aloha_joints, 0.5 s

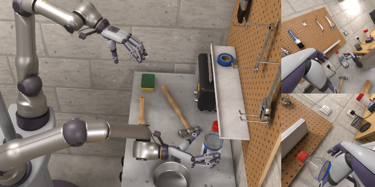R joints -15 58 72 23 -48 55, 820 -105 141, 83 55 8, 55 -83 1, 106, tips 16 -13 135, 28 115 137, 5 116 138, -18 116 134. L joints -29 -3 106 -31 24 19, 493 142 333, 40 -23 -89, -82 33 -46, 106, tips 16 13 136, 28 -115 137, 6 -115 138, -18 -116 134. Camera 643 -985 1313, -6 69 -72, 100 9 0
[-0.505, -0.050, 1.843, -0.549, 0.415, 0.329, 1.00, 0.016, 0.013, 0.136, 0.028, -0.115, 0.137, 0.006, -0.115, 0.138, -0.018, -0.116, 0.134, -0.261, 1.018, 1.250, 0.398, -0.832, 0.959, 1.00, 0.016, -0.013, 0.135, 0.028, 0.115, 0.137, 0.005, 0.116, 0.138, -0.018, 0.116, 0.134]

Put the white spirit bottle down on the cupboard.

[-0.506, -0.050, 1.844, -0.554, 0.415, 0.333, 1.00, 0.016, 0.013, 0.135, 0.029, -0.115, 0.137, 0.005, -0.115, 0.138, -0.018, -0.116, 0.134, -0.254, 0.783, 1.551, 0.367, -0.890, 0.998, 1.00, 0.016, -0.013, 0.136, 0.029, 0.115, 0.137, 0.005, 0.116, 0.138, -0.018, 0.116, 0.134]
